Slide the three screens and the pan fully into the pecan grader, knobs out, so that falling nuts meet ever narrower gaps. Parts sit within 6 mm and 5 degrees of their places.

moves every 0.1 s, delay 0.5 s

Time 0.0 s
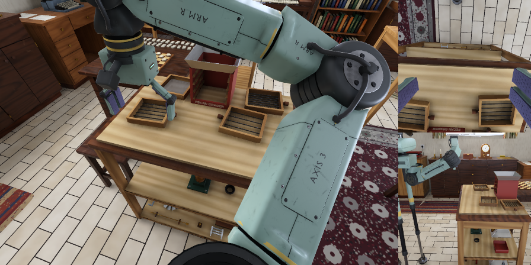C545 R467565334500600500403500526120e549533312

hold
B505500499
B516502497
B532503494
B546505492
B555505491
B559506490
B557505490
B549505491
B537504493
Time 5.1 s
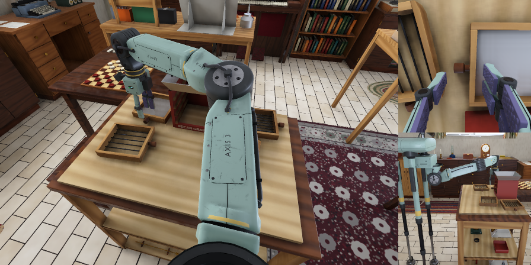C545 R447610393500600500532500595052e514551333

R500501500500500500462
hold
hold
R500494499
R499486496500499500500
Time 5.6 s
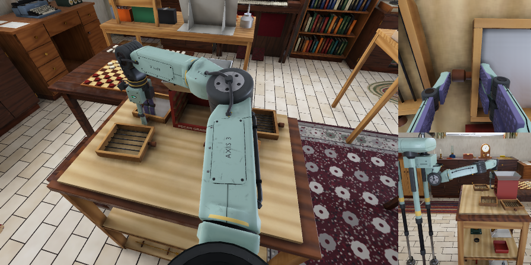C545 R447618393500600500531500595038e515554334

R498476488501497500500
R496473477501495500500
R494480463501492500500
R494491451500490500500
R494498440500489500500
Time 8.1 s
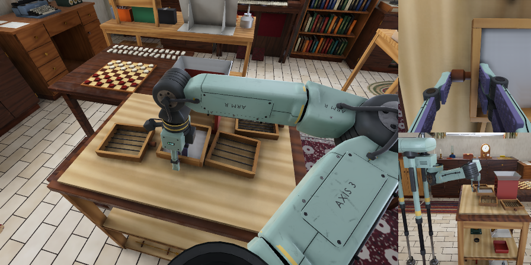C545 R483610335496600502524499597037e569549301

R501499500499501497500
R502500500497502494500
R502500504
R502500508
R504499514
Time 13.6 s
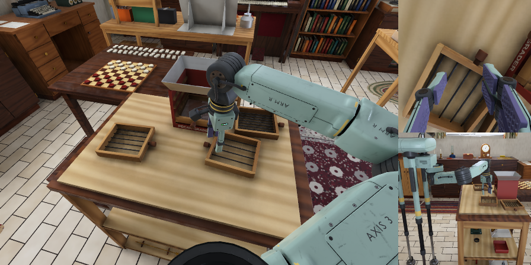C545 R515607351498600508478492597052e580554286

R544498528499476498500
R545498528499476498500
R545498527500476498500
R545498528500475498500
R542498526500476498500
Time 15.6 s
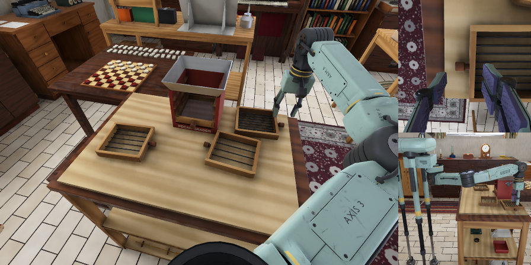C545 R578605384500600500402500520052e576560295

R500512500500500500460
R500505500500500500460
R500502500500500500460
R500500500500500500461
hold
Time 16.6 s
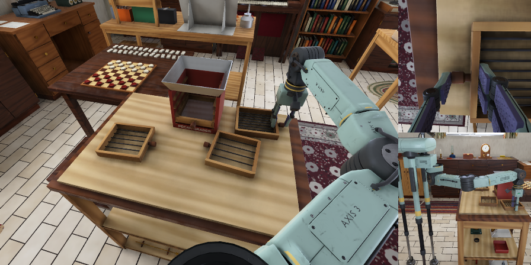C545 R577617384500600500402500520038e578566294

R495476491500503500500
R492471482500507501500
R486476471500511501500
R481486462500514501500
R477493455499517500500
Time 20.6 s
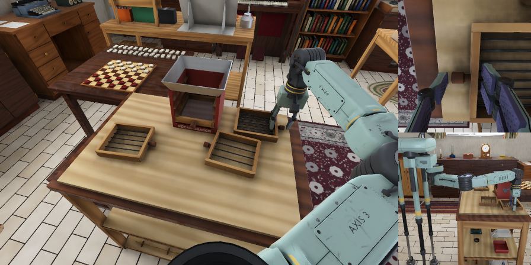C545 R576617380500600500403500525044e580565290

hold
R500494499
R499487497500501500500
R495476491501504500500
R491471484501507501500
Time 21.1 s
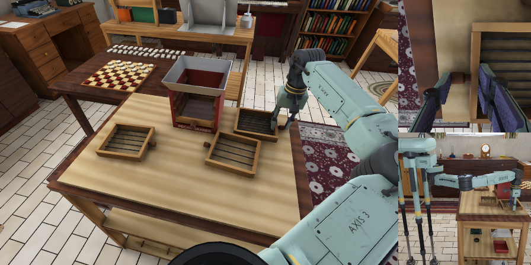C545 R576617380500600500403500525037e580565290

R487475473500511501500
R483485464499514501500
R478492457499517501500
R473493452499519501500
R470494452499518501500
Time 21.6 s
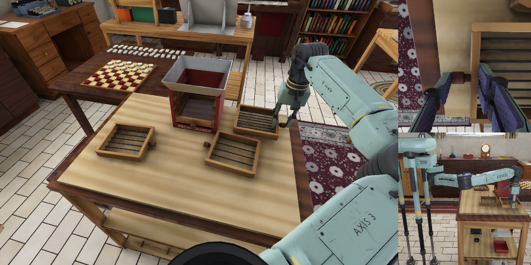C545 R575611378501600501404501529037e580562289

R467495452499518501500
R465495454500518502500
R463495456500518502500
R459496458499519501500
R456497462499519501500
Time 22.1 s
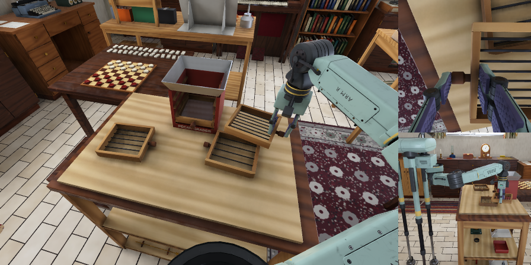C545 R566605360501600501414501551037e586557273

R453497466499520501500
R452497471499521502500
R449497479499522502500
R446498485500522502500
R445498493500522501500e488486535
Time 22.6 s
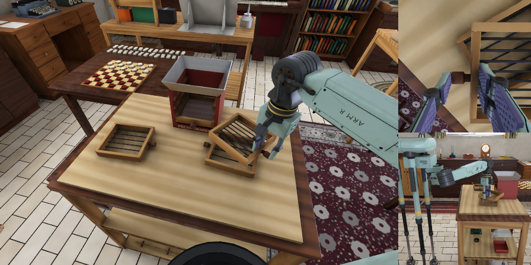C545 R545602335501600500438500578037e589553258

R446498499500522501500e486492544
R444498505500523501500e482497554
R446499509501522501500e479501555
R450499513501521501500e476509556
R454499516501519501500e473504550
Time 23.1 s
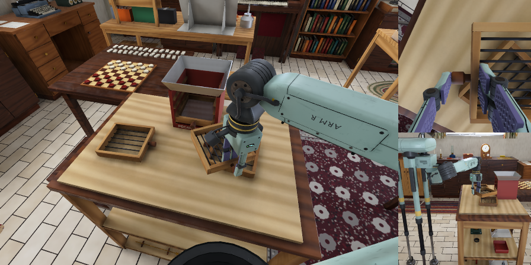C545 R520601323501600500471501596037e586544261

R464500516501515501500e476497535
R472499515501512501500e480499527
R484499512501508501500e488508519
R492499510501504501500e494511513
R497500506e498507506
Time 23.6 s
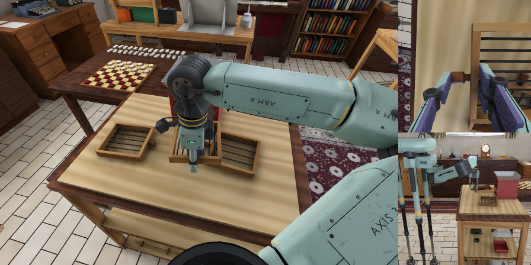C545 R495601327501600499507500600037e576542287

Re499502502
hold
hold
R501500505
R503500511
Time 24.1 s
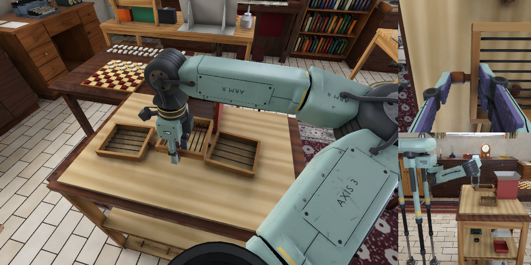C545 R482601334499600500525501597037e567544301

R504500516
R505499520
R506499524
R507499528
R508500531
R508500533
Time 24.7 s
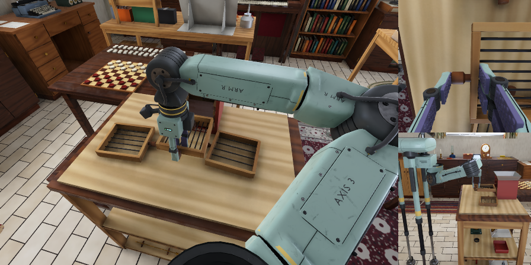C545 R483601337499600500525500597037e567545302

R508500532
R507500529
R506500523
R504500517
R503500511
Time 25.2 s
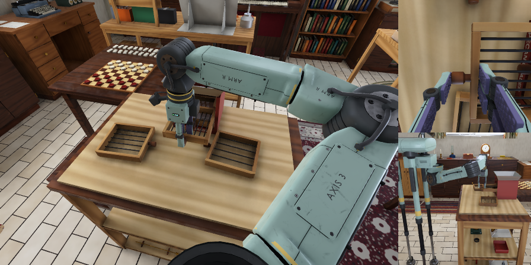C545 R487601351499600500525501597037e565547305

R502500507500500500515
hold
hold
hold
hold
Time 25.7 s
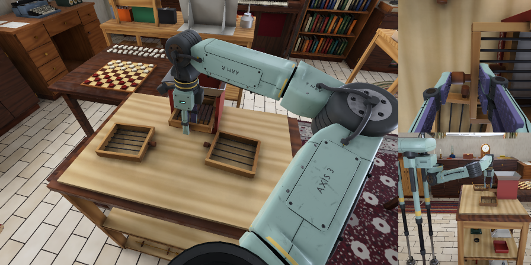C545 R490601363499600500525500597037e562548309

hold
R500498500
R500492500501500499500
R499485499503500499500
R498483494504500499500
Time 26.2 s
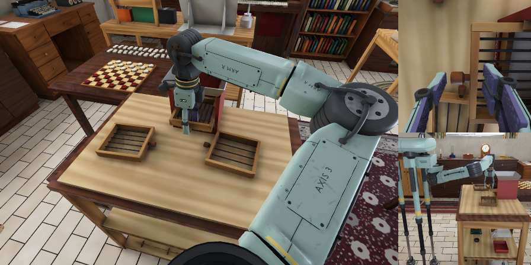C545 R490601364499600500525501597052e561548309

R497487487505500499500
R495494477505500498500
R492499469505500499500
R491504467503500499500
R493509471
R496516483
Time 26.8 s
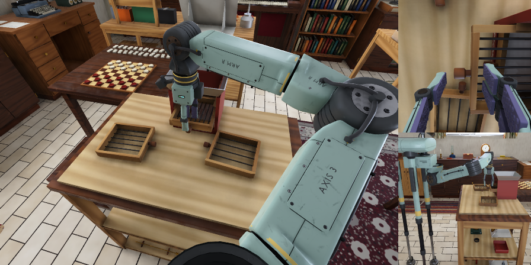C545 R490595363501600504525496597052e561545308

R500521497
R503516513
R506507524
R507501529
R507501528
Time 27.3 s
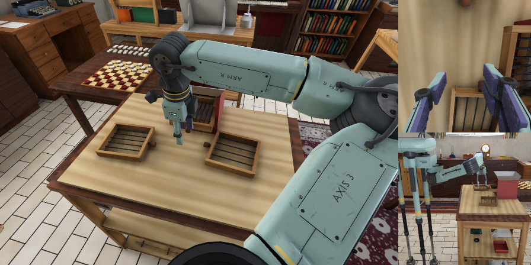C545 R486597349503599510525489596052e565542303

R506500524
R505500518
R503500511
R501500506
hold
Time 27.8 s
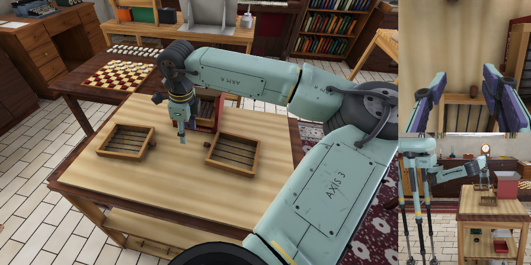C545 R488602357503600509525491596052e564545305

hold
hold
R498500495500499500500
R494500489500496500500
R487500482500489500500
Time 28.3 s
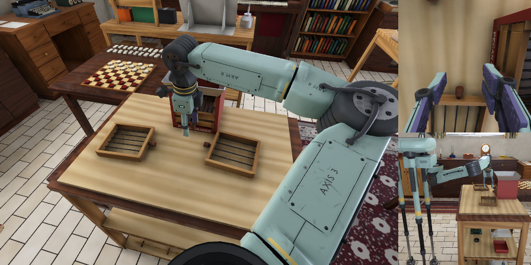C545 R490602364503600509525491596052e563546307

R481501478499482500500
R475502479498474500500
R472502484497467500500
R473502493497464500500
R473503500497463500500
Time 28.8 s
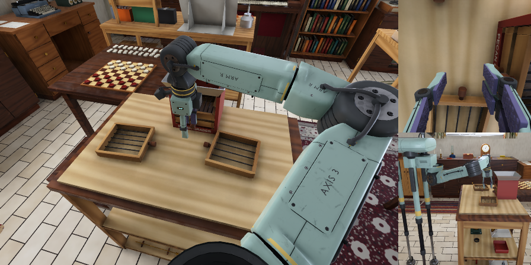C545 R488602361502600509521490597052e563546307

R474503505497463499500
R475503508498462499500
R475503509498461499500
R475503508499462498500
R477502507499465498500
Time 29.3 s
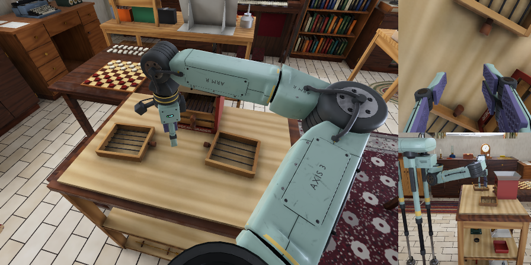C545 R477603354499600506476493597052e559549312

R479501506500468499500
R482501506500473499500
R486501505500479499500
R491501503500486500500
R494500502500491500500
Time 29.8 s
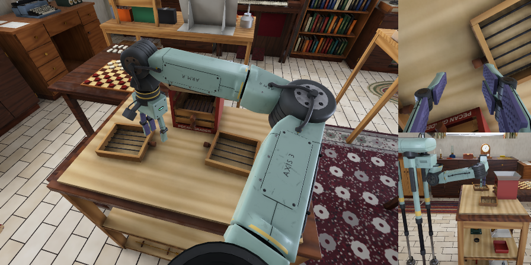C545 R464605357499600501421498561052e547554322

hold
hold
hold
R500506500
R500513500
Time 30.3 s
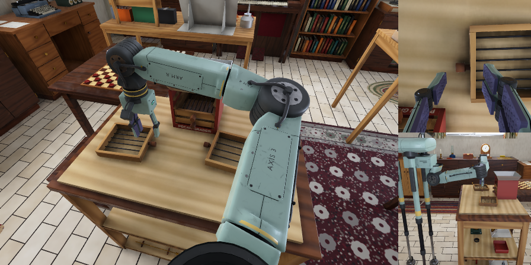C545 R455605360500600500402500520052e539556327

R500520500
R500524500
R500523500
R501518500500499500460e502513501
R500511500500499501460
R500505500500500500460
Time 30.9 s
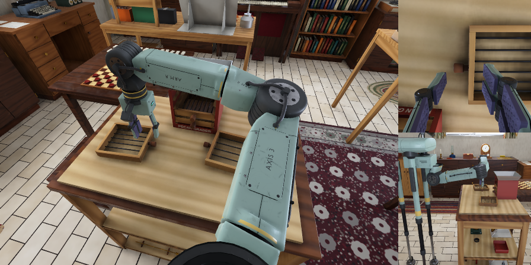C545 R455607361500600500402500518052e538557327

R500501500501501500460
R500500500500500500460
hold
R500500500500500500500
hold
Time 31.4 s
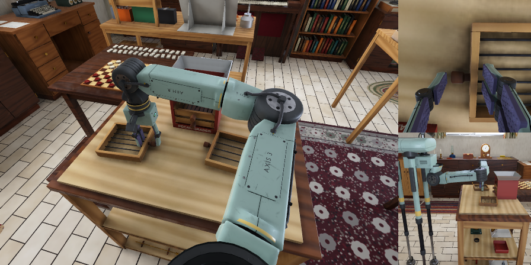C545 R455617361500600500401500517049e539563328

hold
R500494499
R501486498500502500500
R502473495500506500500
R505464490500511501500
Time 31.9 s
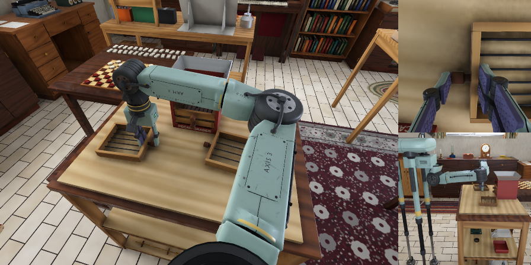C545 R455617361500600500402500518038e539563328

R509466482500518501500
R513473476500525500500
R515480472500530500500
R516481470499533500500
R516484469499533500500
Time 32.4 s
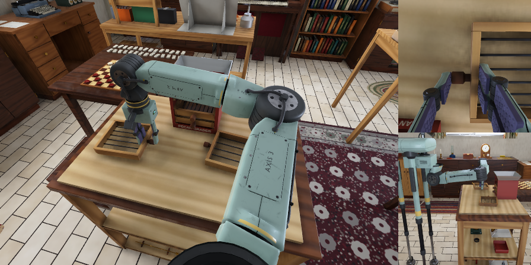C545 R455612360501600500402501521037e539560327

R517486468499534500500
R517489468500534501500
R517490469500535501500
R519492471499536500500
R520494477499536500500
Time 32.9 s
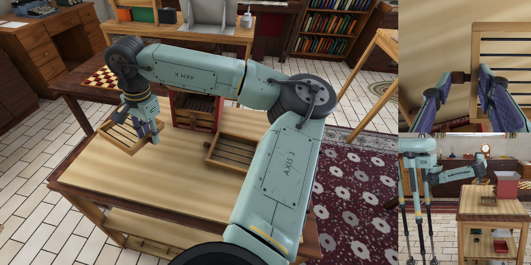C545 R462599347500600501421500561037e547550321

R522496488499534500500e520497480
R523497498500532501500e519508485
R521499509500526501500e515509489
R517499515500519500500
R511500516500510499500
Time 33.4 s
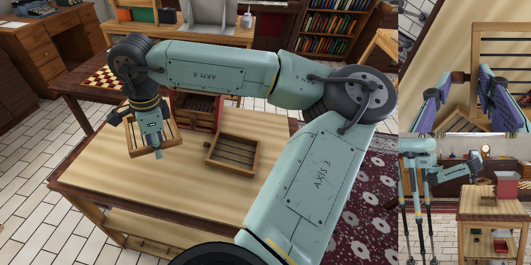C545 R470593331500600500472500596037e557541309

R506500512501504499500
R503500507501501500500
hold
hold
hold
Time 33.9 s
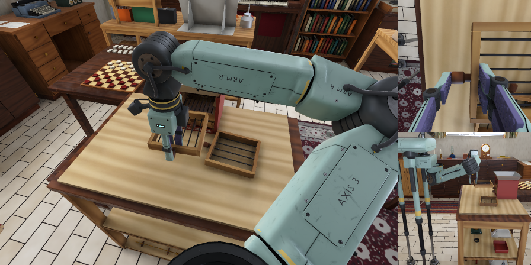C545 R480592330499600500519501598037e566541301

R501499505
R502499511
R504500517
R505500520
R506499525
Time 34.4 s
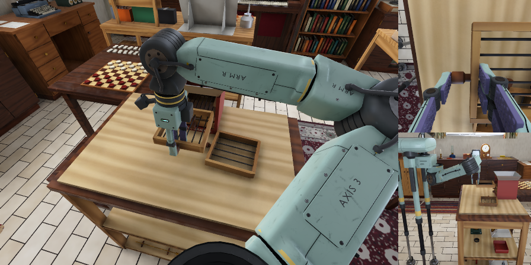C545 R483592334500600500525501597037e566541301

R507499527501500499500
R508500531
R508500533
R507500532
R507500528
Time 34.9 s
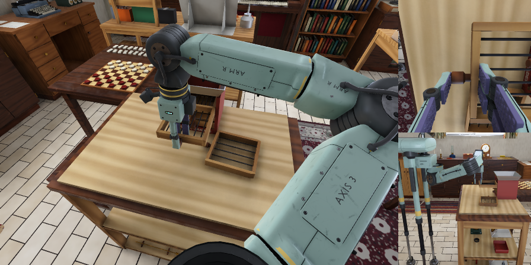C545 R484592340500600499525501597037e565542302

R506499522
R505499518
R503500512
R501500507500500500515
hold
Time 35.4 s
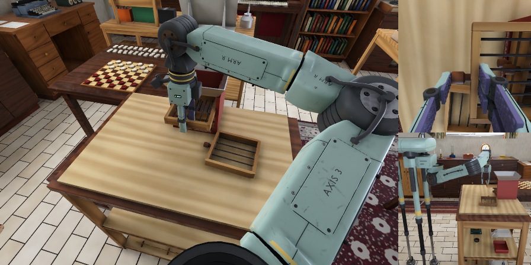C545 R488592357500600499525501597037e562544306

hold
hold
R500499500501500500500
R500492500502500500500
R500485499503500499500
